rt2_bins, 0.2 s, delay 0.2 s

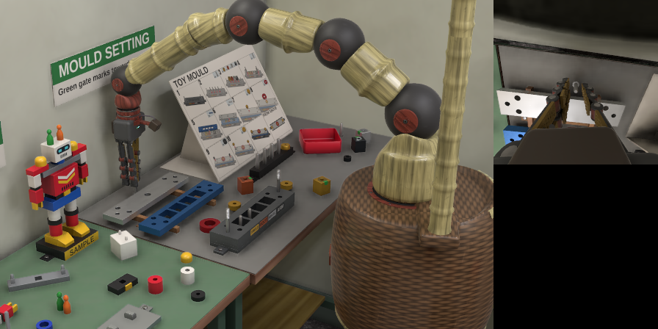R 765 -251 58, -1 0 -100, -20 -98 0, 24. Base. Camera 149 1698 1017, 14 -90 -42, -99 -15 0

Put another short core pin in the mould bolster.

0 128 128 128 128 129 128 241 128 128 128
